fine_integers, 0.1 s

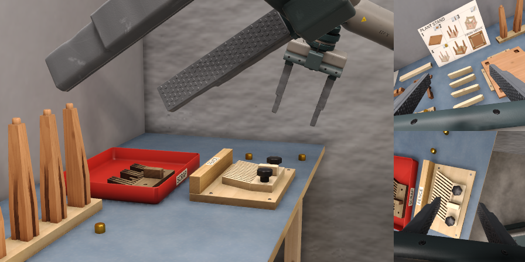R 644 -356 179, 34 -7 -94, -91 -29 -30, 80. L 436 508 351, 81 20 -55, 8 -97 -24, 128. Base. Camera 185 825 397, 51 -83 -20, -85 -52 0
64409,-35551,17866,-23637,17773,-4760,8016,43623,50754,35062,-25611,656,-13298,12800,0,0,0

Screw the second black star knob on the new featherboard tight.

done
